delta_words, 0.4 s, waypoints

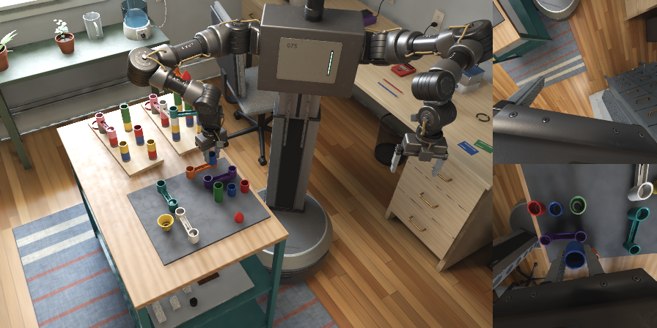R -92 1195 1218, 0 100 0, -79 0 -61, 34. L 528 949 933, 0 100 -1, 99 0 -11, 110. Base. Camera 1368, 2 71 70, 100 -3 0

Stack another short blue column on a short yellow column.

R left 126 down 44 away 70 tipaway 0 close 34 L up 1 tipaway 0 B500500500
